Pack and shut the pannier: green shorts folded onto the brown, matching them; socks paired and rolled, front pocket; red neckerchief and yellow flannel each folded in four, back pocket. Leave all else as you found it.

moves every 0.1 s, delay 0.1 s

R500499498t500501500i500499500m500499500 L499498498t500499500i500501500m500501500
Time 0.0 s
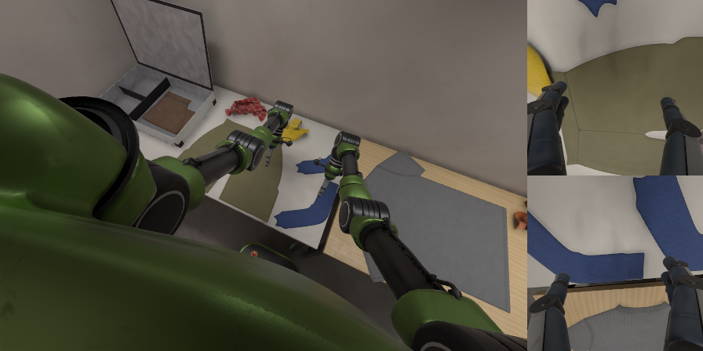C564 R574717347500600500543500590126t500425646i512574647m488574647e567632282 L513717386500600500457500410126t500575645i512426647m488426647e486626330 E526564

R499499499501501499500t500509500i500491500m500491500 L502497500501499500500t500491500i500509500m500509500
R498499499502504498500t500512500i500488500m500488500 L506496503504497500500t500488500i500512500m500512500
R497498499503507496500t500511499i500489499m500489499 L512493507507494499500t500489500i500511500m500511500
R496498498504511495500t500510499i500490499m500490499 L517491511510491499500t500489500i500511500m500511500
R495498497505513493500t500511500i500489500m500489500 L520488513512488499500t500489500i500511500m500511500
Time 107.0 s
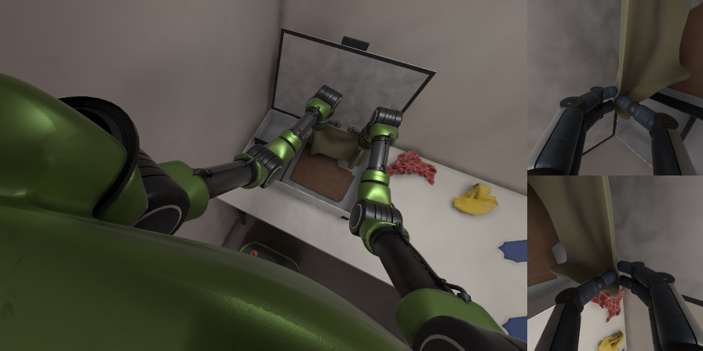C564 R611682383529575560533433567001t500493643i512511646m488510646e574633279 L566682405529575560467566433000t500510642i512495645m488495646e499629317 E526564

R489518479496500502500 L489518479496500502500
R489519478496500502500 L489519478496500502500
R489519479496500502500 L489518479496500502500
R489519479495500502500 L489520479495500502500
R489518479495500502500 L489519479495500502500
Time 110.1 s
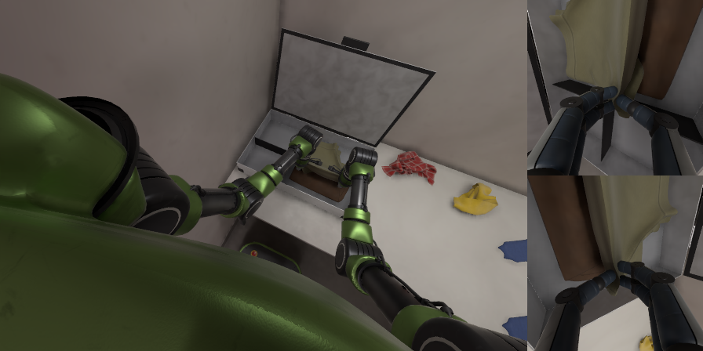C564 R592712348520589540539455580001t500492643i512511646m488510646e566648256 L547712370520589540460545420000t500510642i512495645m488496646e484646298 E526564

R493522485496500502500 L492522486496500502500
R493521486496500502500 L492522486496500502500
R493521486496500502500 L493521487496500502500
R494521487496500502500 L493521487496500502500
R495520488496500502500 L494520489496500502500
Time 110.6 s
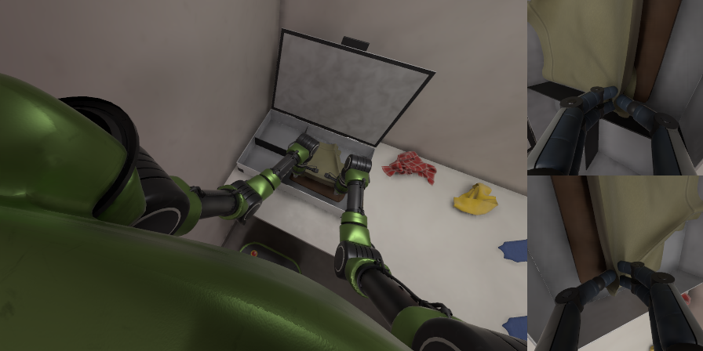C564 R589721342518592535541461583001t500492643i512511646m488510646e565649254 L545721364517592535459539417000t500510642i512495645m488496646e484647297 E526564

R495518490496500502500 L494518490496500502500
R496515492496500502500 L495515492496500502500
R497511495 L496510494
L498506496
hold
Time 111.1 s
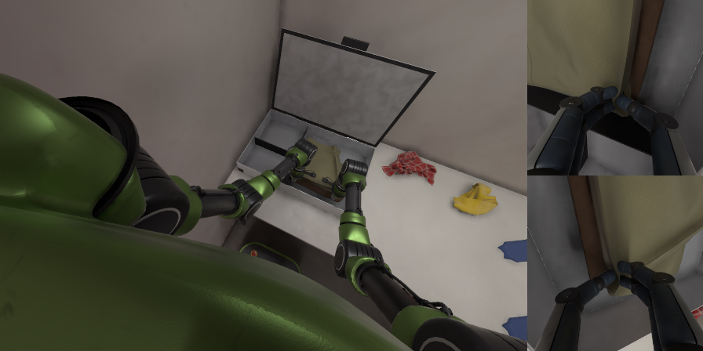C564 R588727339515594531541466584001t500492643i512511646m488510646e565648255 L543727361515594531459534416000t500510642i512495644m488496646e484646298 E526564

R499500498
hold
hold
hold
R499500498499500500500 L498500499499500501500
R498501496498500501500 L497501497
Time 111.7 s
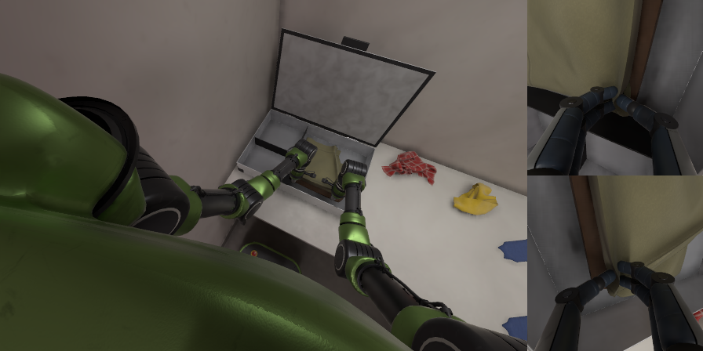C564 R588728339515594530541466584001t500492643i512511646m488510646e565648255 L543728361515594531459534416000t500510642i512495644m488496646e485646298 E526564

R497503494 L497503496497500502500
R496504493497500502500 L496505494497500502500
R496505492497500502500 L496505494496500502500
R496505492496500502500 L495505493496500502500
R497504492 L496504495
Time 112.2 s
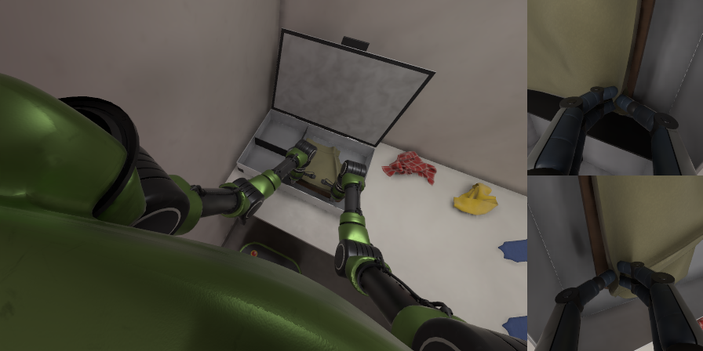C564 R587729336513595527542470586001t500492643i512510646m488510646e565648256 L542729359513596527458530414000t500510642i512495644m488496646e485645299 E526564

R497503494498501501500 L497503495
L497502496499501501500
R499501497499500501500
L498501498
hold
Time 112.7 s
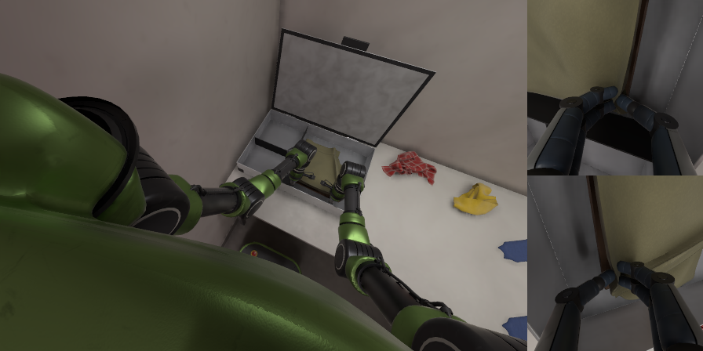C564 R586730335512596525543472586001t500492643i512510646m488510646e566648256 L542730358512596525457528414000t500510642i512495644m488496646e486645299 E526564

hold
R499499499500500500500 L499499499500500500500
hold
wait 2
R500500499 Li500516492
Rt500517490i500485493m500485493 Lt500485492i500511494m500514492
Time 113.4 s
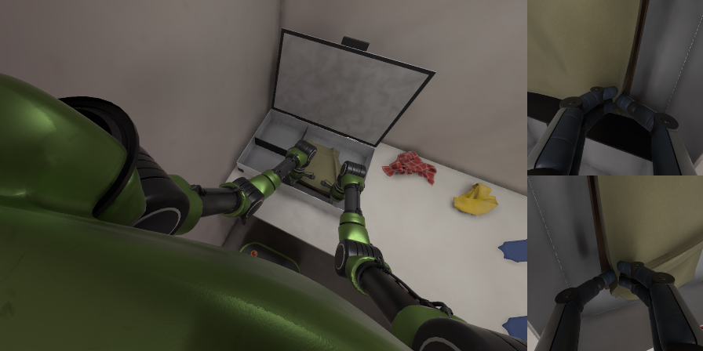C564 R586730335512596525542472586001t500492643i512510646m488510646e565648256 L542730358513596525457528414000t500510642i512495644m488496646e486645299 E526564

Rt500502498i500497498m500498498 Lt500498499i500497500m500499498
Rt500489501i500508500m500509500 Lt500510503i500486502m500486501
Rt500486502i500511501m500511501 Lt500512503i500484502m500484501
Rt500486502i500512501m500512501 Lt500513503i500485502m500485501
Rt500494501i500506501m500506501 Lt500506501i500489501m500493500
Ri500502500m500502500 Lt500501500m500498500
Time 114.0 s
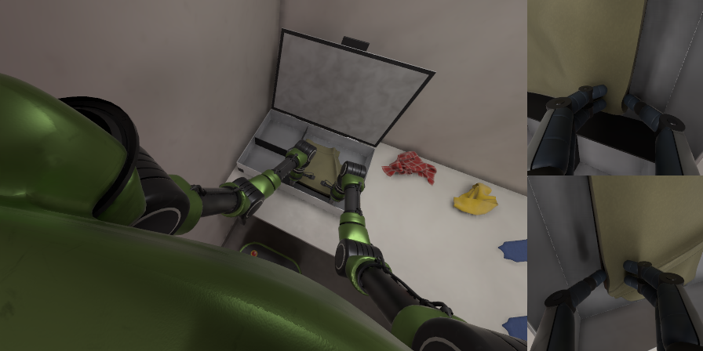C564 R586730335512596525543472586027t500477645i512521646m488521646e566648256 L542730358512596525457528414026t500523646i512479646m488479647e486645299 E526564

Rt500501500i500499500 Li500500501
Rm500499500 Li500503500
hold
Rt500502500i500499500
Rt500505498i500496499m500497499
Rt500505498
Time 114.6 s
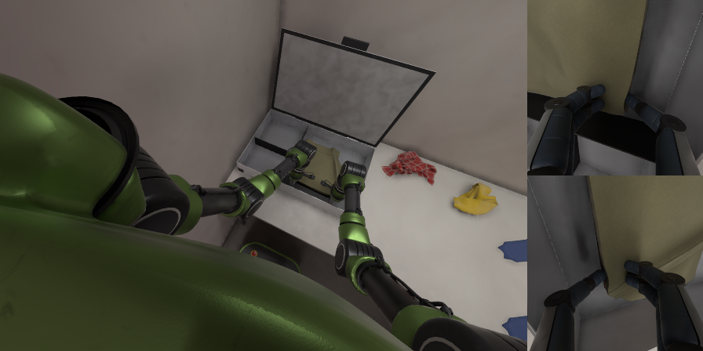C564 R586730335512596525543472586025t500479645i512520646m488521646e566648256 L542730358512596525457528414027t500523645i512478647m488479647e486645299 E526564

Rt500503499
Rt500500501i500499500
Rt500499501i500501500m500500501
R499497499t500498501m500501501 L500498499
R499492499501500499500i500501501 L499493499501500500500
R499484499502501498500 L499486499502500499500
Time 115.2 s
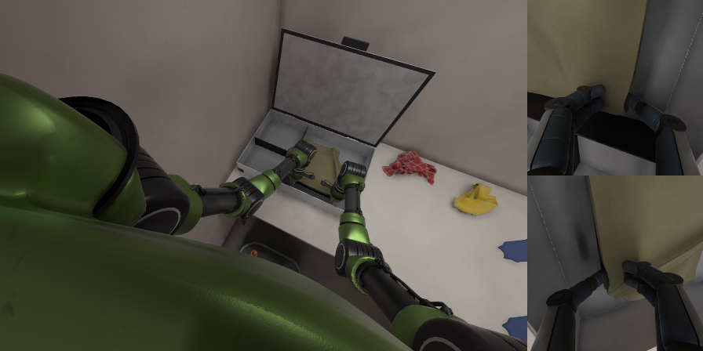C564 R586730335512596525542472586021t500481645i512518646m488519646e565648255 L542729358512596525457528414027t500523645i512478647m488479647e485646299 E526564

R500475499504501498500 L498478499504500498500
R501468499506501497500 L498471500505499497500
R503464500507503498500t500497500i500502500m500502500 L498466502506496496500
R507463501508505498500 L498464506505494494500
R513463503509508499500 L496463512505492493500
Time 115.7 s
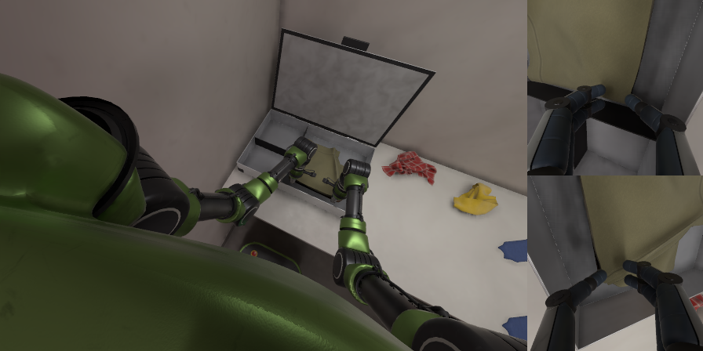C564 R587718336516593532544464582025t500478645i512520647m488521646e564651249 L542718359516594532461535415027t500523645i512479647m488479647e481649294 E526564

R518463504509509500500 L495463517505491493500
R522464505509509500500 L493464520506491493500
R524465504508509500500 L492465521505491493500
R524465504508510501500 L492465521504490493500
R524465504508512503500 L493465521503488492500
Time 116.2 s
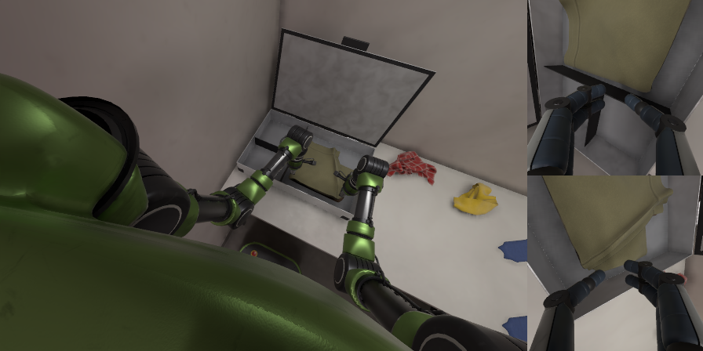C564 R596703338520589541554455571027t500478645i512521647m488521646e565651246 L539703367520589540476544414027t500523645i512479647m488479647e477650293 E526564

R524466504508513504500 L493466520502487492500
R524468504508513505500 L493468520501487491500
R523471503507512504500 L493471518500487492500
R521475502506511504500 L493475516500489493500
R516481502505509503500 L495481512500491494500
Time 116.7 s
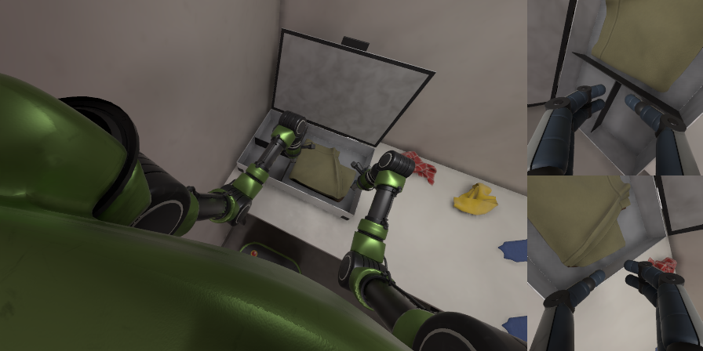C564 R606690340523586546568452555027t500478645i512521647m488521646e569651247 L536691376522586545497547412027t500523645i512479647m488479647e476649296 E526564

R512486501503506502500 L496486509
L498492505500497498500
hold
hold
hold
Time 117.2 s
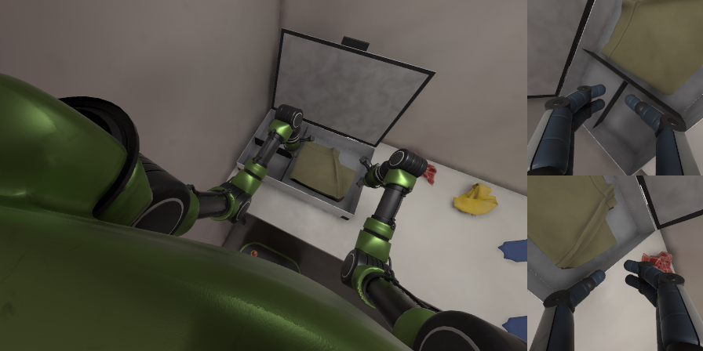C564 R609687340523585547572452550027t500478645i512521647m488521646e570650248 L536687378523586546503547412027t500523645i512479647m488479647e475649297 E526564

R503499501501503500500 L501499499501498500500
R507499502501507500500 L504498498501495500500
R513498505501512500500 L507497498501492499500
R518498507500515500500 L510496497500489499500
R521498508500518500500 L513495497500487499500
R523498508501520500500 L514495495500486500500
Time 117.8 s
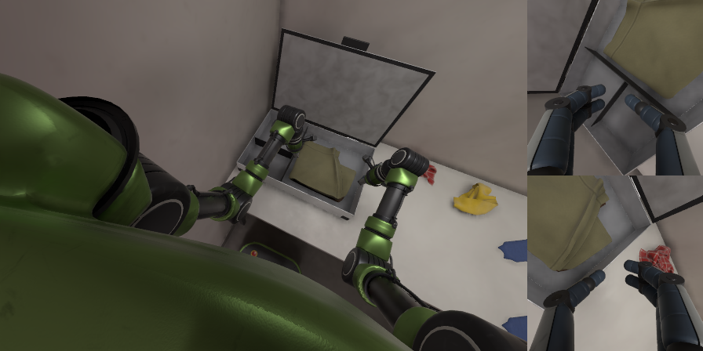C564 R614687342529585544578452540027t500478645i512521647m488521646e572649251 L538687378519585549512548413027t500523645i512479647m488479647e477649297 E526564

R522498507501521501500 L515495494500486499500
R522497507502521501500 L514495492500486499500
R522496507501521502500 L514495491500486498500
R522496506501521502500 L515494491499485498500
R521496506501521502500 L515495491499485498500
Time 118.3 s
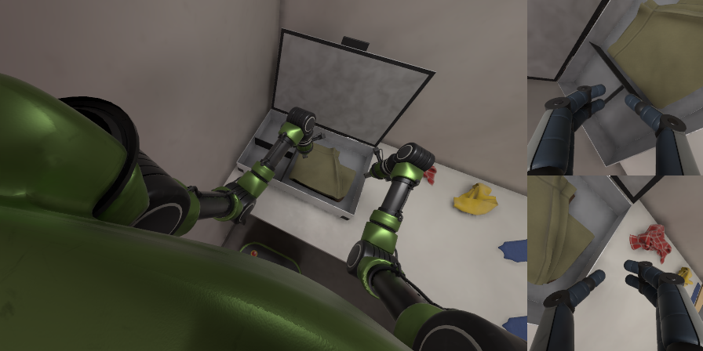C564 R622686345539585536586453518027t500478645i512521647m488521646e574648254 L543685376510585552528547416027t500523645i512479647m488479647e479648296 E526564

R520497505502521502500 L516495491499485498500
R519496505502521502500 L515495489499486498500
R518496504502521503500 L516494488498486497500
R517496504502521503500 L515494486498486497500
R517496504502521503500 L516495485498486497500
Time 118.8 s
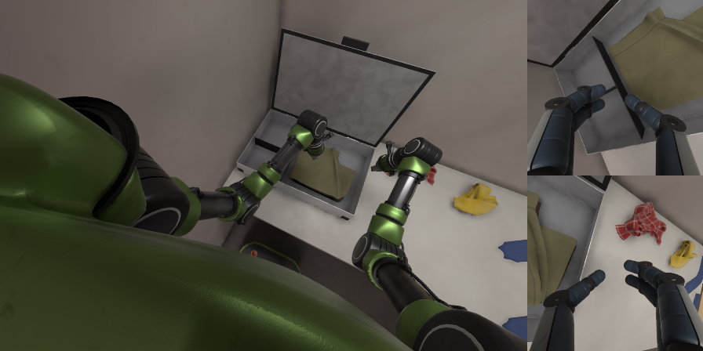C564 R632685348545586523589457487027t500478645i512521647m488521646e579644259 L550683372501586551548544424027t500523645i512479647m488479647e483647296 E526564

R516496504502521504500 L516496484497486497500
R515495504502521504500 L517496484497486497500
R514496503502521505500 L516495483497486496500
R514495504502521504500 L517495482497486496500
R513495503502520505500 L516495481496486496500
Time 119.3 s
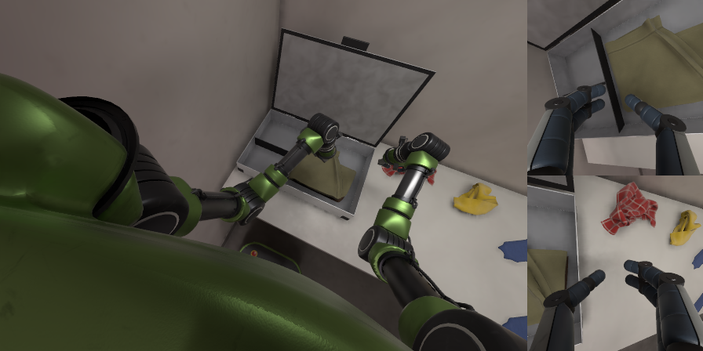C564 R638684349545589511584462460027t500478645i512521647m488521646e583641264 L557681365495588547564539434027t500523645i512479647m488479647e486647295 E526564

R512495504503520505500 L517495480496487496500
R512495504503520505500 L517496480495487496500
R511495504503520505500 L518496479495487496500
R510494504503520506500 L518496478495486495500
R509495504503520506500 L518496476495487495500
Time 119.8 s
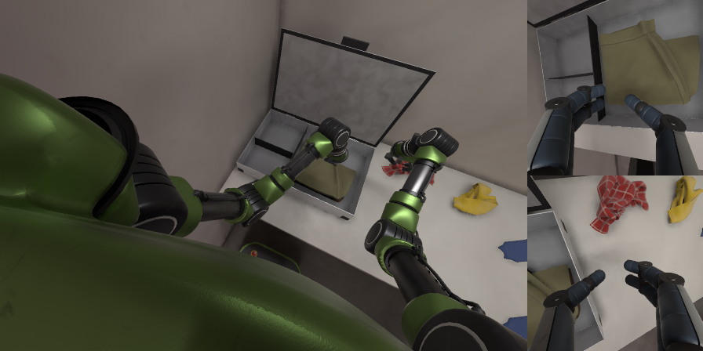C564 R644682351540592502571470436027t500478645i512521647m488521646e587637267 L565680357491591540578532446027t500523645i512479647m488479647e490646294 E526564

R509494505503520506500 L518495476494487495500
R509494505503520506500 L518495475494487495500
R509493506504520507500 L518495475494487495500
R508493506504520507500 L519495473494487495500
R507493507504520507500 L519495473493488495500
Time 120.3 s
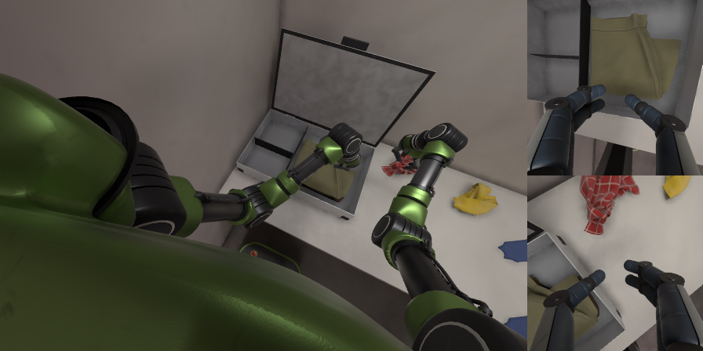C564 R647681353532595496554478419027t500478645i512521647m488521646e590634270 L572679349490594532588523458027t500523645i512479647m488479647e492645292 E526564

R506492507504519507500 L519495472492488495500
R506492507504519508500 L519495472492488495500
R506492508505519508500 L519494471492488495500
R506492508505519508500 L519494470492488495500
R506491508505519508500 L519493469491488495500
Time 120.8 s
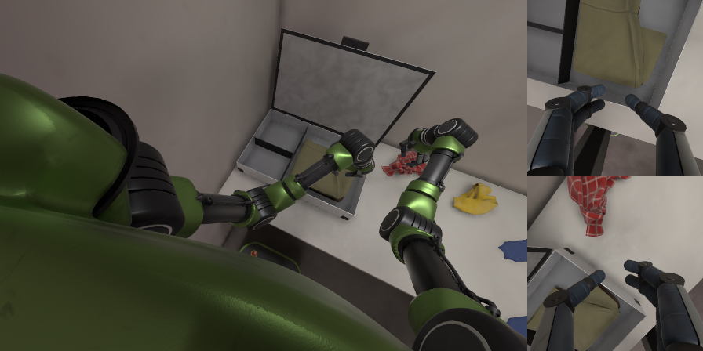C564 R651678356518598494529489405027t500478645i512521647m488521646e595629274 L581677336492598519596513474027t500523645i512479647m488479647e496644290 E526564

R506490509505519508500 L520493469491489495500
R505490510505519509500 L520493469491489495500
R505490510505517508500 L518493471491490495500
R504491508505515507500 L516493473492491495500
R503492506504512505500 L512494478494493496500
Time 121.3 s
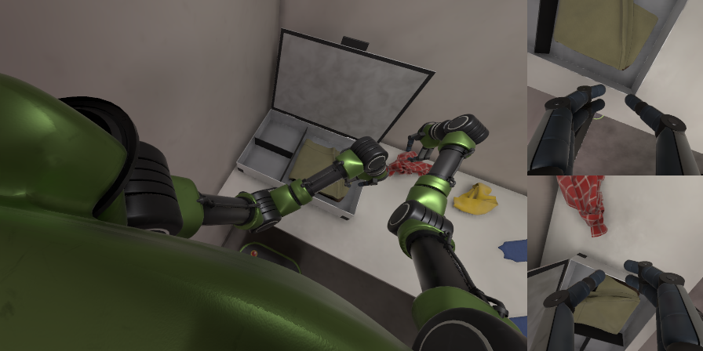C564 R653675361505600497504497400027t500478645i512521647m488521646e598625276 L590674323497600506599504488027t500523645i512479647m488479647e499643288 E526564

R501494505503509504500 L509495483495494497500
R500496503 L505497489
hold
hold
hold
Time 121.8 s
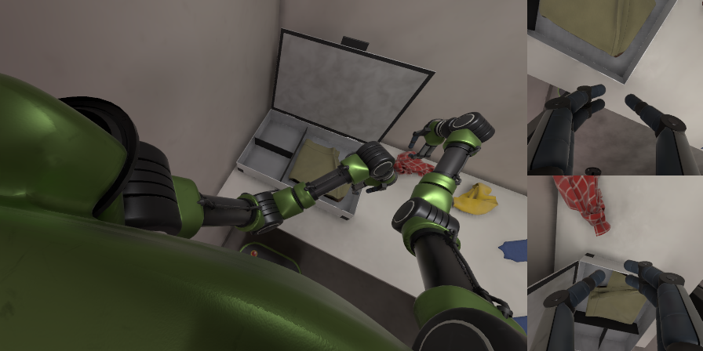C564 R654673363500600500494500400027t500478645i512521647m488521646e599624277 L594673318500600500600500495027t500523645i512479647m488479647e499643287 E526564

R498498499500500500500
hold
hold
hold
R497498499 L497500500
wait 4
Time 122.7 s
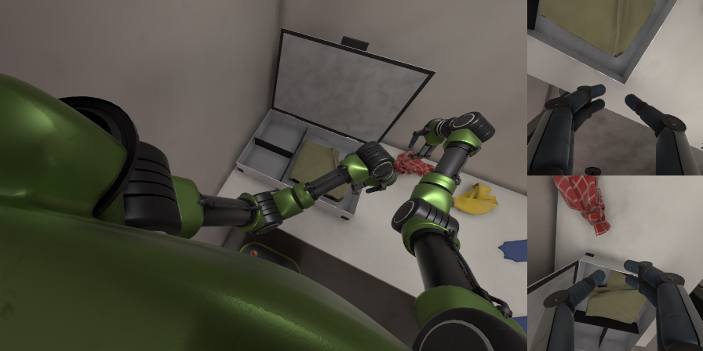C564 R654673363500600500494500400027t500478645i512521647m488521646e599624276 L593673318500600500600500495027t500523645i512479647m488479647e499643287 E526564

B500499500
B501496500
B502491500
B504485500
B505480500
B506475500
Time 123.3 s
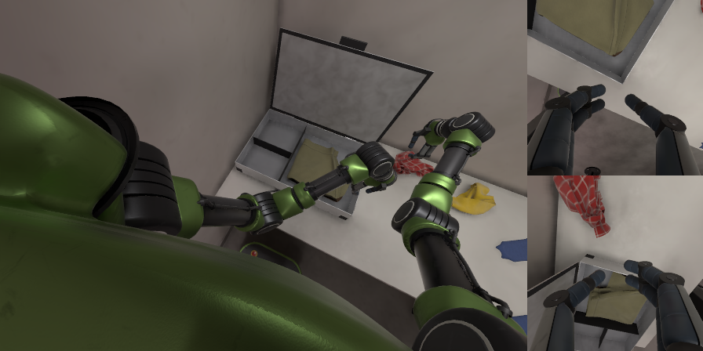C564 R654672362500600500494500400027t500478645i512521647m488521646e602624276 L594673318500600500600500495027t500523645i512479647m488479647e502643286 E526564

B507470500
B508466500
B509462500
L499499499 B510457500
B512453500
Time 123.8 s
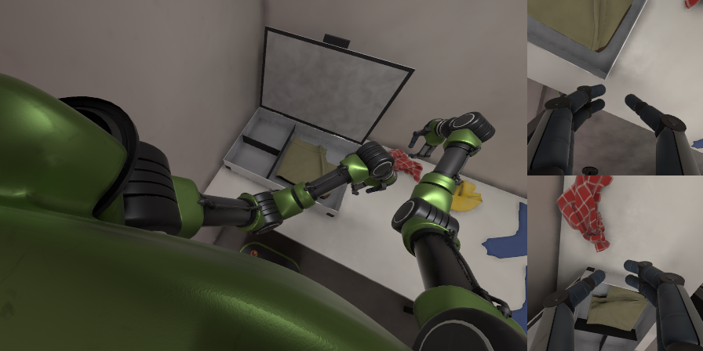C564 R654673362500600500494500400027t500478645i512521647m488521646e600624276 L593673318500600500600500495027t500523645i512479647m488479647e500643287 E526564

B512450500
B513447499
B514443500
B515440500
B514438500
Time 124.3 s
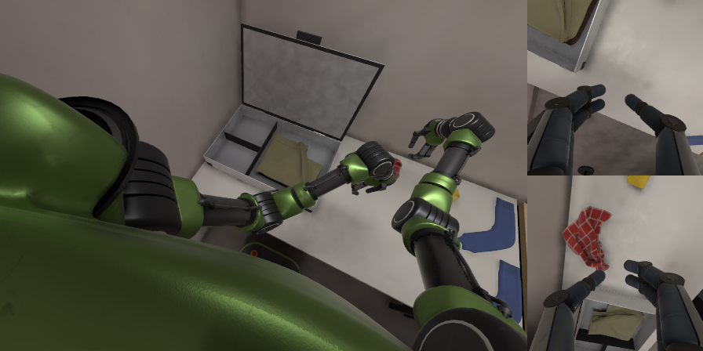C564 R654673362500600500494500400027t500478645i512521647m488521646e603624276 L593673318500600500600500495027t500523645i512479647m488479647e503643286 E526564

B515437499
B516435500
B516433500
B516432500
R499499499 B516433500
